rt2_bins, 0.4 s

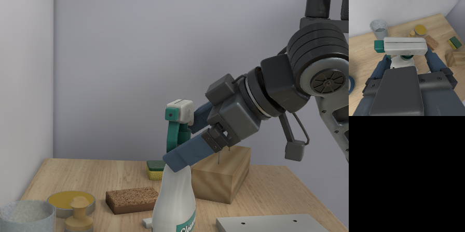R 478 559 228, 79 8 -61, 32 -90 30, 94. Camera 120 1110 410, 55 -80 -22, -81 -58 6

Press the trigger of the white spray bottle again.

0 128 128 128 128 128 128 84
